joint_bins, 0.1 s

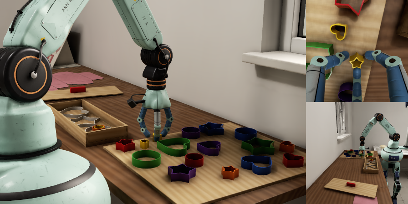R joints 73 38 109 12 32 -55, 116 -458 872, 0 0 -100, 88 -48 0, 38, tips 0 -27 147, 24 13 147, -24 14 147. Torso joints 291. Base. Camera -955 249 1325, 81 -53 -26, -54 -84 0

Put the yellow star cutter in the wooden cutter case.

128 128 128 128 127 128 48 128 128 128 128 128 128 128 128 128 128 128 128 128
